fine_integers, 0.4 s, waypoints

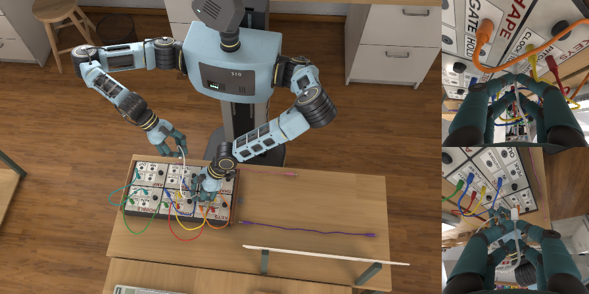R 406 -89 210, 18 62 -77, -95 30 2, 1, tips 19 -9 130, 19 8 131, -19 6 131, -19 -6 131. L 498 -14 92, 35 -42 -84, 80 60 4, 1, tips 18 9 130, 19 -9 130, -19 -5 130, -19 6 130. Base. Camera 962 290 1383, -45 -19 -87, -26 96 -8
40636,-8884,21048,-14882,20495,5609,136,1870,-908,13049,1857,848,13114,-1857,569,13073,-1857,-552,13070,49765,-1391,9181,11708,23166,-3002,122,1848,879,13018,1857,-864,12994,-1857,-550,13014,-1857,593,13017,0,0,0

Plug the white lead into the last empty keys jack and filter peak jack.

40770,-8883,21038,-14883,20498,5623,0,1862,-40,12671,1857,-561,12436,-1857,-701,12474,-1857,713,12472,49646,-1316,9089,11707,23199,-3005,0,1897,1090,13052,1857,-947,12985,-1857,-835,12964,-1857,790,12969,1,6,-3
